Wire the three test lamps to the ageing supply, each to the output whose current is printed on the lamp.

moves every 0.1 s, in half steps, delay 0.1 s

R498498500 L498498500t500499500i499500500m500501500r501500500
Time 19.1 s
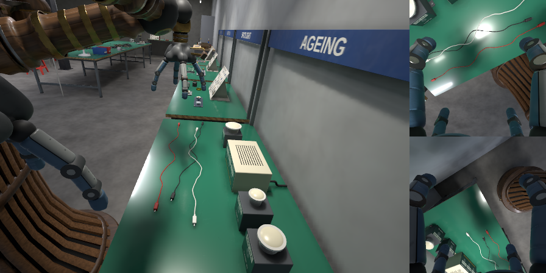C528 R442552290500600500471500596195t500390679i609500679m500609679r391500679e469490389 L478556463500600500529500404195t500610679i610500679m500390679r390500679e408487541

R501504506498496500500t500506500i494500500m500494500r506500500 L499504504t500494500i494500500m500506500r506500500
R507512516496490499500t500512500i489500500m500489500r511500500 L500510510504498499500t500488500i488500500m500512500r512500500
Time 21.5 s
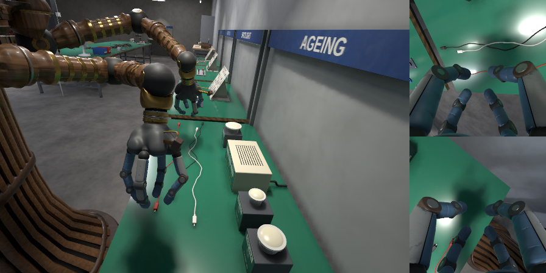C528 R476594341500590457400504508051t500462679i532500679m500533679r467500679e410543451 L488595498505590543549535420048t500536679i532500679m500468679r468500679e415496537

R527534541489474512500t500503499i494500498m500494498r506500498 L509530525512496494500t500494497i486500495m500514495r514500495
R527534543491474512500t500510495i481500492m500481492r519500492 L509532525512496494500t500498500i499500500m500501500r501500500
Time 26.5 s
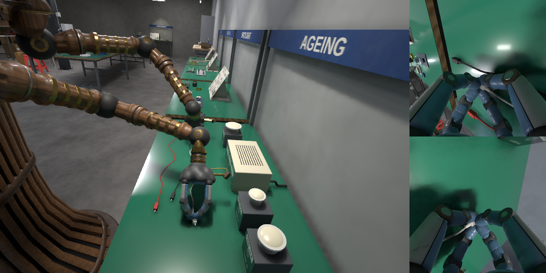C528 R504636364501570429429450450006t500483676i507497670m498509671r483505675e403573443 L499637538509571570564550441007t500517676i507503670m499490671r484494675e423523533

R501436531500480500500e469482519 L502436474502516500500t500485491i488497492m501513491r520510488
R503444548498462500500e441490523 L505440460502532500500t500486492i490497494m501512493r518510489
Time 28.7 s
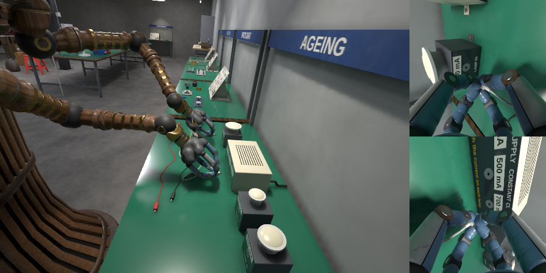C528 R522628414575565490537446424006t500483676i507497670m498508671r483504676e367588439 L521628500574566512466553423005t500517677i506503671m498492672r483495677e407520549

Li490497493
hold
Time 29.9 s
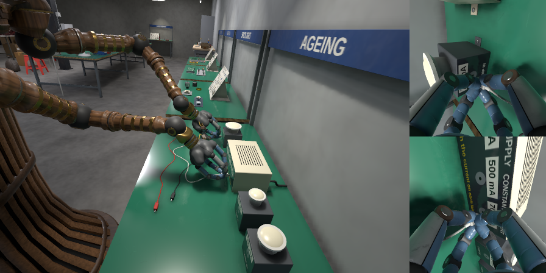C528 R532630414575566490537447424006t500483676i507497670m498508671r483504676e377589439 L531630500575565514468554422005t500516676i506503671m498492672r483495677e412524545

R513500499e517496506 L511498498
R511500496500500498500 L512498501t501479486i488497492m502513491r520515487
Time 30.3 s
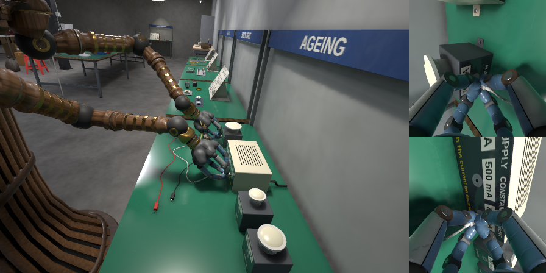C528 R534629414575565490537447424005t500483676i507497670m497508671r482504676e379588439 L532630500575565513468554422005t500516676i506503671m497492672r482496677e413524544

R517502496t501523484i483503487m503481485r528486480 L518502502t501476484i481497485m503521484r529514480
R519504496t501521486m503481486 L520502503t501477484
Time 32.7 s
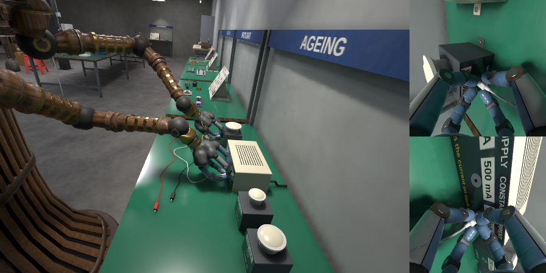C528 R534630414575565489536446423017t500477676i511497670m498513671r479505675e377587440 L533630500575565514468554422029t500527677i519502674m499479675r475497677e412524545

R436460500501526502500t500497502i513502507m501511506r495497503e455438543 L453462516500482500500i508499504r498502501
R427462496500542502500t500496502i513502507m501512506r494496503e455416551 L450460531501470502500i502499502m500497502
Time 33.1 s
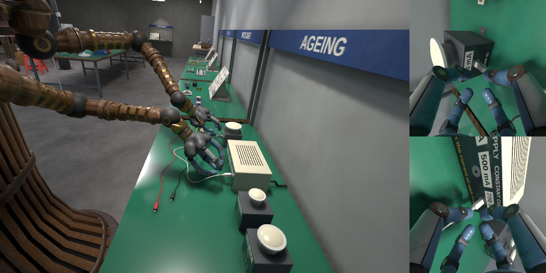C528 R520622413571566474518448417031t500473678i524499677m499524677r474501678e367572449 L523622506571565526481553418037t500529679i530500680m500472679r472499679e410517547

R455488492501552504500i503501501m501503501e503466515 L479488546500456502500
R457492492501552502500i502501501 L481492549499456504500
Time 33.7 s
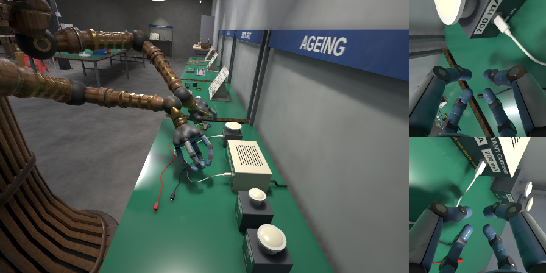C528 R504620410545568442472449419037t500471679i528500679m500528678r472500679e369567452 L515620524550568554520552417037t500529679i529500679m500472679r472500679e413520544

R458506488501552502500 L482506549500456502500
R455508490501550502500 L481508549500456502500
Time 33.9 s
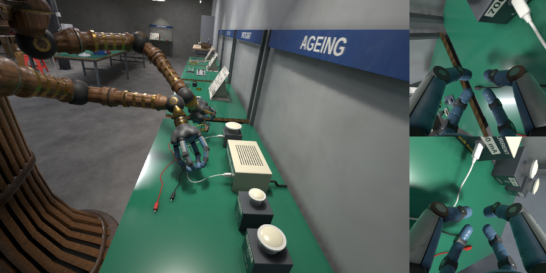C528 R499621409532569435457449425037t500471679i528500679m500528678r472500679e373566452 L513620530540568561533551421037t500529679i529500679m500472679r472500679e414522543

R455508490501550502500 L482508549498458501500
R456510488502550500500 L482508549498460501500
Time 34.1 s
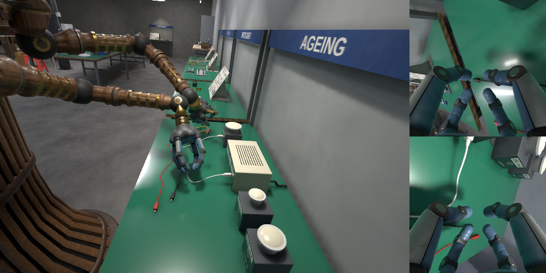C528 R494622407520569431444450434037t500471679i528500679m500528678r472500679e377565452 L511622536529569566545551427037t500529679i529500679m500472679r472500679e415525542

R458512488504548501500 L482510543500464502500
R463510490503542503500 L486508536500470500500
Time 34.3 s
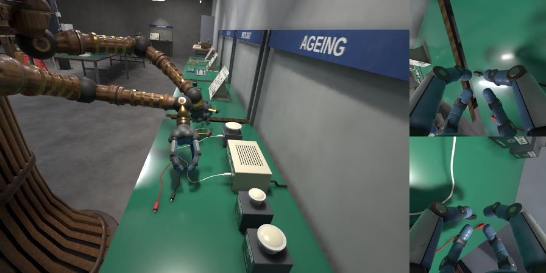C528 R489623406507570429433450445037t500471679i528500679m500528678r472500679e380563453 L509623541519570569555550434037t500529679i529500679m500472679r472500679e416527541

R473506492501532502500 L490506526500478500500
R481504494500522500500 L492502517500484500500
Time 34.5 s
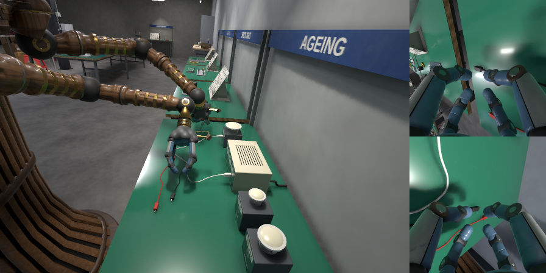C528 R485624405496570429426450455037t500471679i528500679m500528678r472500679e384562453 L507624545511570570562550440037t500529679i529500679m500472679r472500679e416529540

R489502495500512500500e519504496 L494498507
Re513506497
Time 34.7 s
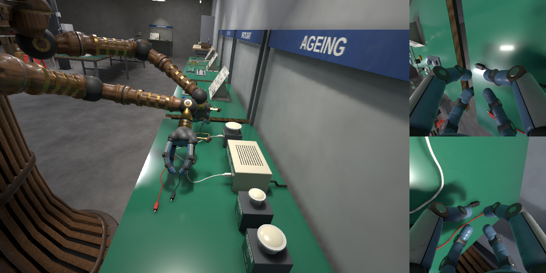C528 R483625405492570429423450460037t500471679i528500679m500528678r472500679e385562452 L506625547508571570565550443037t500529679i529500679m500472679r472500679e417529540

hold
hold
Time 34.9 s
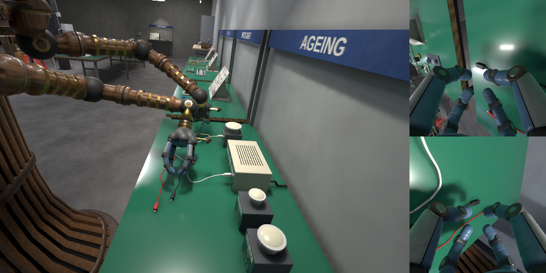C528 R483625405491570429423450461037t500471679i528500679m500528678r472500679e385563452 L506625547508570571565550443037t500529679i529500679m500472679r472500679e416529540

R498508481502500500500 L503506513
R496518462 L505518530500502500500
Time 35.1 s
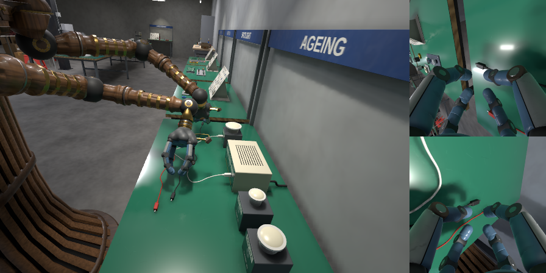C528 R483625405491570430423450460037t500471679i528500679m500528678r472500679e385563452 L506625548508570571565550443037t500529679i529500679m500472679r472500679e416530540

R496528448501502502500 L506528545500504500500
R495534443 L506534553500504500500
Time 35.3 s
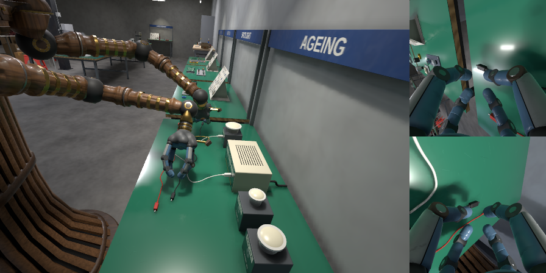C528 R482628400490571430423450460037t500471679i528500679m500528678r472500679e386565451 L507628552508570571564550442037t500529679i529500679m500472679r472500679e416532541

R493538449 L506538546
R492538461 L505536534
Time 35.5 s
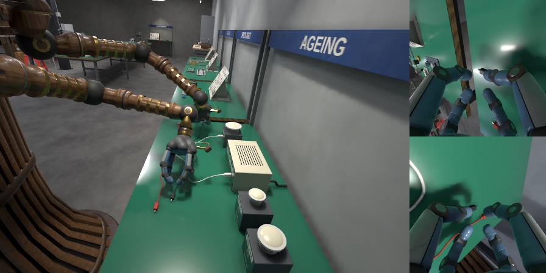C528 R482632394489571430423450461037t500471679i528500679m500528678r472500679e386567450 L508632558508571570564551442037t500529679i529500679m500472679r472500679e415534541

R495532476 L502530519
R497524487 L498522508
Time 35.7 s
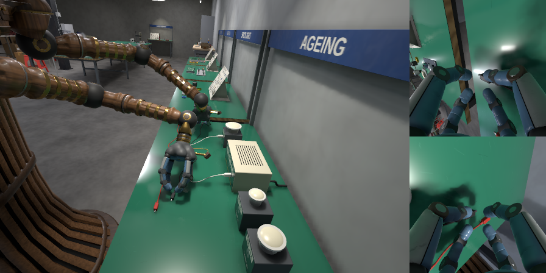C528 R481636390489571430423450461037t500471679i528500679m500528678r472500679e386569449 L509636562508571570564550442037t500529679i529500679m500472679r472500679e415537541

R497512495 L498510501
R499504498t500502501i497500500m500498501r502500501 Lt500498501i496500500m500503500r502500501
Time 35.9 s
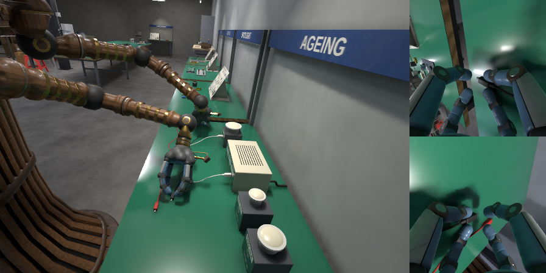C528 R481638389489571430423450461035t500473678i528500679m500528678r472500678e386570449 L509638562509571570564550442036t500527678i529500679m500472679r472500678e415538541

R498504500t500506501i491500500m500493501r507500501 L497504497t500493501i491500500m500509500r507500501
R499506498t500510501i488500500m500489500r511499500 Lt500489501i487500500m500512500r511500501
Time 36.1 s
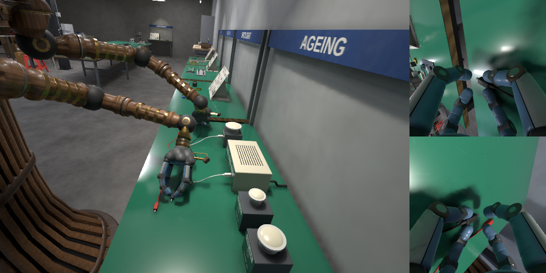C528 R481638389489571430423450461033t500475678i527500679m500527679r473501679e386570449 L509638562509571570564550441033t500526679i528500679m500473679r473499679e415538541

R499504498t500504498i491500496m500491496r508499496 L498502500t500496498i491500496m500508496r507501497
Rt500513492i478500487m500478487r521499487 Lt500487492i478500487m500521487r521501487
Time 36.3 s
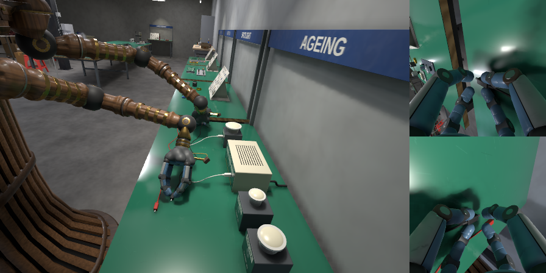C528 R481639390489571430423450461020t500481679i520500680m500521679r479502680e386570449 L509639562509571570564550441019t500519680i520500680m500480679r478498680e415538541

Rt500520486i470500477m500470478r533498477 Lt500484489i477500484m500523484r526503482
Rt500517490i480500486m500480487r525496485 Lt500490495i490500494m500511494r515504492
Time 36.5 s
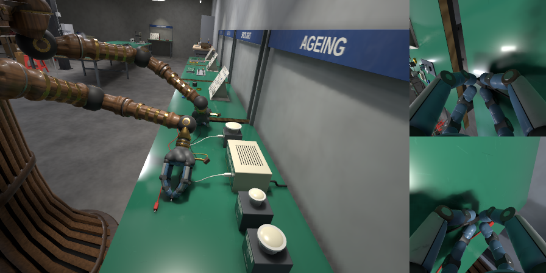C528 R481639390489571430423450461008t500483676i510499673m499511673r483505676e386571449 L509639563509571570564550441008t500517677i510501673m499490673r482495676e415538541

Rt500510494i492502495m501491494r515492491 Lt500491495i495498497r513508493
Rt500513492i490503493m501488492r518490489 Lt500488494i492498495m502510495r517508491
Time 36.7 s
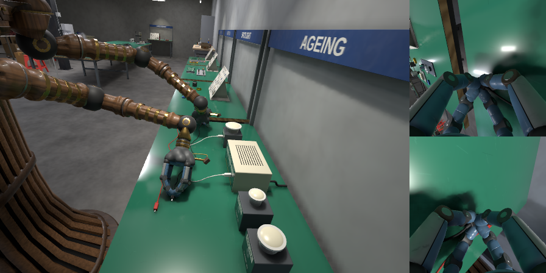C528 R481639389489571430423450461006t500483676i507497670m499509672r484506675e386571449 L509639563509571570564550441006t500517677i508502672m498491672r483495676e415538541

R499494498i490503494 L499494496t500486491i488498492m502513491r521508487
R500474500i489503493m501487492r519490489 L497470493
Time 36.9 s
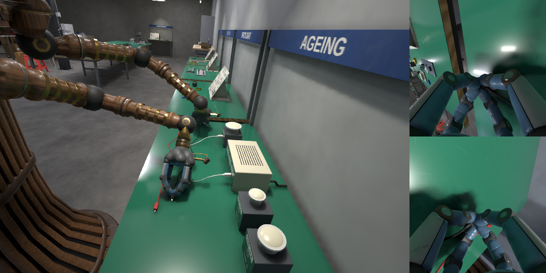C528 R481639390489571430423450461006t500483676i507497671m499509672r484506676e386570449 L509639563509571570564550441006t500517677i508503672m498491672r483495676e415538541

R501450502500498500500t500514492r519489489e501486506 L497444485500502500500t500485491i488497492m502514491r521509487
R511440496500484500500 L494436454500514500500t500484491i487497491m502515490r523509486
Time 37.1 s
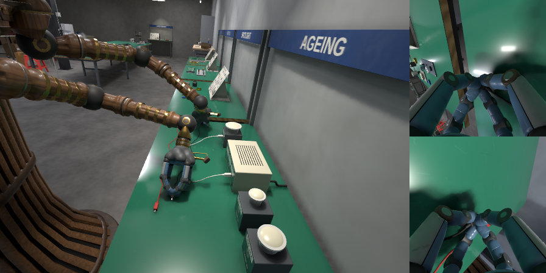C528 R482635390489571430423450461006t500483676i507497671m498509672r484506676e386568450 L509635562509571570563550441006t500517676i507503671m498491672r483495676e414534542

R525444487498470500500 L490444418502524500500r523510486
R534458479498460500500t500515491i488503492m502486491r521488487 L491458397502532499500t500481488i484497488m502518487r526510483e499470504
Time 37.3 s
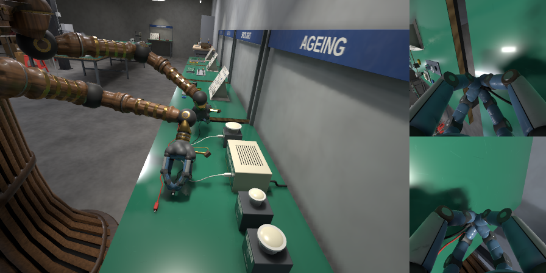C528 R484629389495571430427450454006t500483676i507497671m498509672r484505676e383567451 L508628555515571569559550437006t500517677i507503671m498492672r483495676e413528544

R537474474498456500500t500518489i485503489m502483488r524488484 L493474390502536499500t500479487i481497486m502521485r529510480e497480503
R537484472498454500500t500521486i482503486m502480485r527488480 L491484387502538500500t500478485i479497484m502523483r531511478
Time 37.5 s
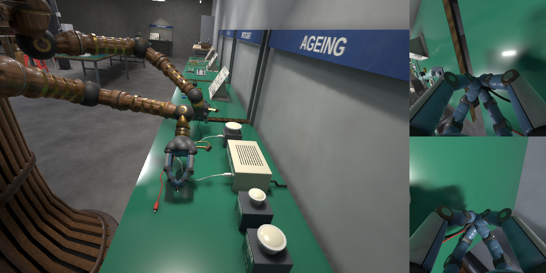C528 R488625387506571429435449444006t500483676i507497671m499509672r484505676e379568451 L507624543524570567551550430005t500517677i507503671m498492672r483495676e412525545

R538488470498452500500t500522485i480503485m501479484r529488479 L493486388502538500500
R538490470499452498500t500523485m502478484 L495488386502536499500t500477485i480497485
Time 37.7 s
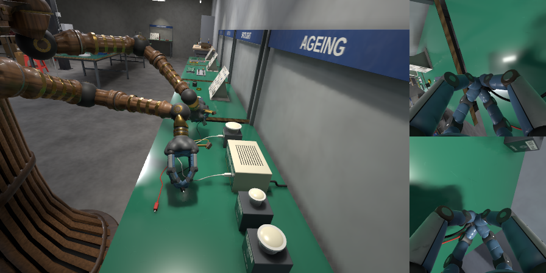C528 R493623384518570431446449433006t500483676i506496671m499508672r484505676e376569451 L507623531534569564540551424005t500517677i506503671m498492672r484495676e413523544

R536492469499452498500 L496492384502536499500
R534494469497452497500e479518491 L500494385502536500500t500480487i483497487m502520486r527512481
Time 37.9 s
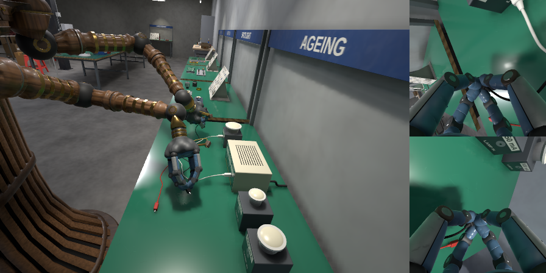C528 R498622381530570435458449425005t500483676i506496671m498508672r484505676e374569451 L507622518543568559529552419005t500517677i506503671m498492672r484495676e415521541

R532498468499454496500e486522489 L501498387500536500500t500484490i488497492m502515490r522512486
R530504466499454496500 L504502386500534498500t500481488i485497489m502518487r526512483
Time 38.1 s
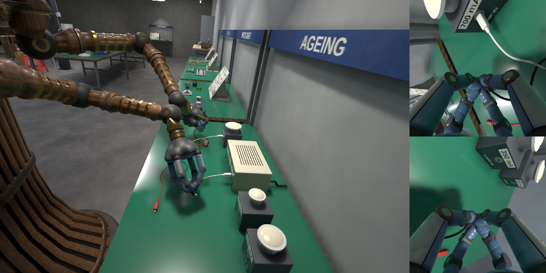C528 R502622378542569441472448419005t500483676i506496671m498508672r484505676e372571450 L508621506551568553517552417005t500517677i506503671m497492672r483495676e418520539

R530506466499452498500t500522486r528487480 L508504387500534498500t500477485i482497486m503521485r529512480
R530508466499452498500 L512506388500534498500t500478486i483497487m503520486r528512481
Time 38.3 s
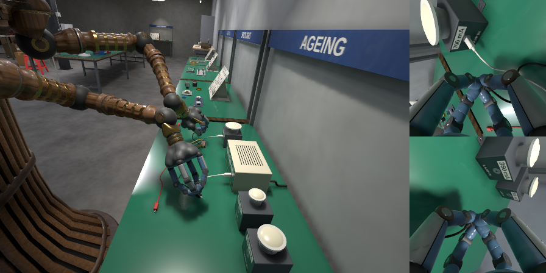C528 R506622375552568449486448416005t500483676i506496671m498508672r484505676e372574448 L509622493558567546507552415005t500517677i506503671m497492672r483495677e421521535

R530512466501452496500 L513508388500532498500t500483489i488497491m503515490r522513485
R532514468501452496500 L515512389500532500500t500481488i485497488m502518487r526513482
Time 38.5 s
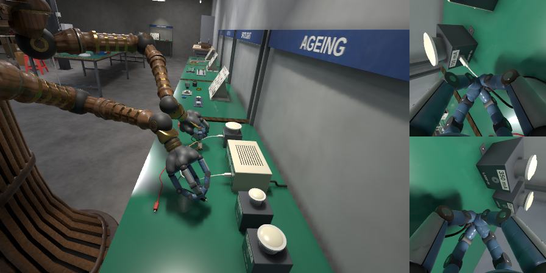C528 R510623372561568459501447415005t500483676i506496671m498508672r484505676e373582444 L510623480564567539496553415005t500517677i506503671m498492672r483495677e425522530

R536514469500454498500 L521512392500534498500t500477485i481497486m502521485r529513480
R539516474500456498500t501523485r528486480 L530512404500534498500t500475483i480497484m503522483r531513478
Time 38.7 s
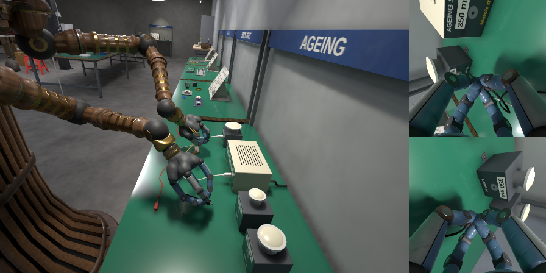C528 R514624369568567470515447417005t500483676i506496671m498508672r484505676e375593436 L513624468568567531486553416005t500517677i506503671m497492672r483495677e429523525

R541516481501460496500 L535514420500534498500t500478485
R535512490501470496500e531574419 L535512446499528498500r530513478
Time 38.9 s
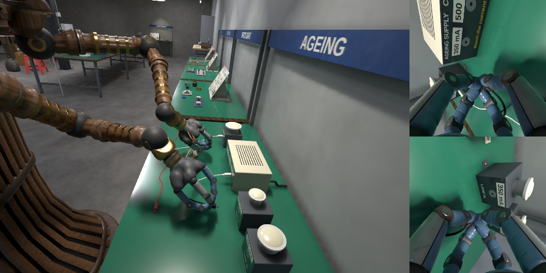C528 R519626367572567480528446420005t500483676i506496671m498508672r484505676e378603427 L517626457572566522476554419005t500517677i506503671m497492672r483495677e431524521

R526510494502480499500e523564425 L529508474499520498500
R513506497502488500500e514540450 L516502491498512500500
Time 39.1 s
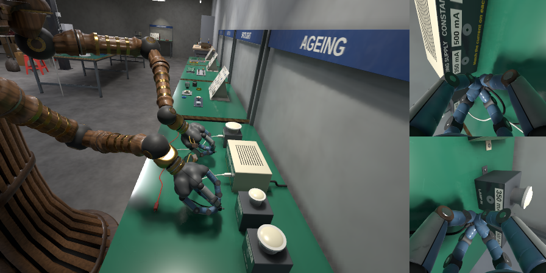C528 R523627367574566487535446423005t500483676i506496671m498508672r484505676e381609419 L521627452574565515469554422005t500517677i506504671m497492672r483496677e431525520

Rt501523485m502479484r527485481e507514479 L504498499
Rt501521487i483504488m502482487r524485484 Lt501479487i483496487m503519486r527514481
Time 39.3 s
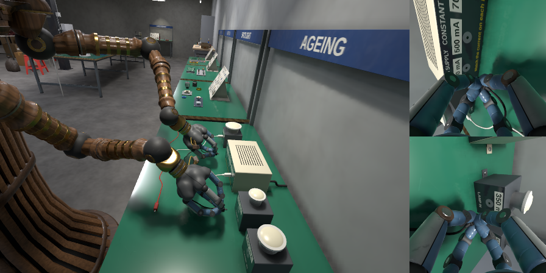C528 R524628366574566490537446424005t500483676i506496671m498508672r484505676e381611417 L522628451575565513466554423005t500517677i506504671m497492672r483496677e431524521

Rt501516490i490504493m502488492r517484489 Lt501484491i490496493m503513492r520515487
Rt501516490
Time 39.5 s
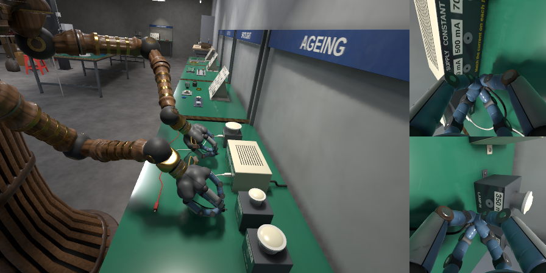C528 R524628367574566490537447424005t500483677i506496671m498508672r484504676e381611417 L522628451575565512466553423005t500517677i506503671m497492672r483496677e431524521

Rt501520487 Lt501482489
Rt501520487 Lt501480487
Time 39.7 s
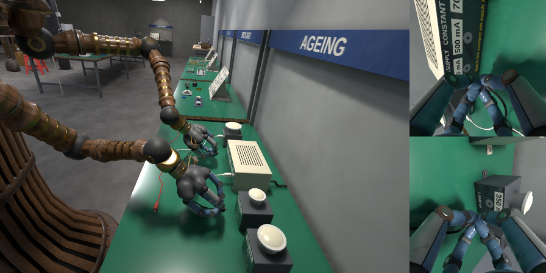C528 R524628367574566490537447424006t500482677i506496671m498508672r483504677e381611416 L522628451575565512466553423005t500518677i506504671m497493672r483496677e431524521

R498498500 L498500500
hold
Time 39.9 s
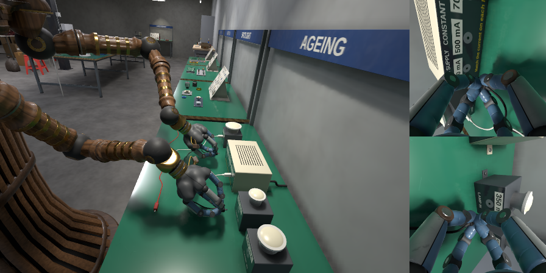C528 R524628367574566490537447424005t500483676i506496671m498508672r483504677e381611416 L522628451575565512466553423005t500517677i506504671m497493672r483496677e431525521

hold
hold
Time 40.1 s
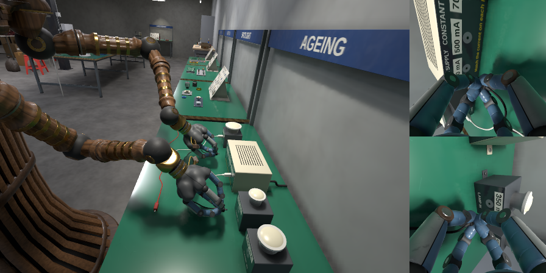C528 R524628367574566490538447424005t500483676i506496671m498508672r483504677e381611416 L522628452575565512466553423005t500517677i506504671m497493672r483496677e431525521

R508500500500498498500e509508490 L508500500
R518502502e516516477 L516502500
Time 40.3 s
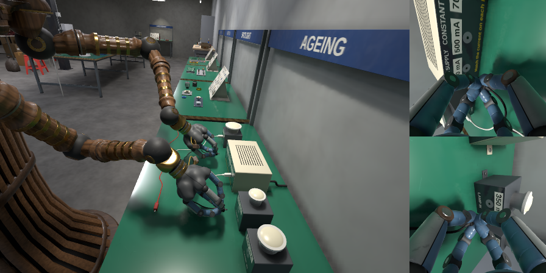C528 R524628367575566491538447424005t500483676i506496671m498508672r483504677e381612416 L523628452575565512466553423005t500517677i506504671m497493672r483496677e431525521

R522504501500498500500e521518472 L521502497500502500500
R524504501e521516472 L523502497
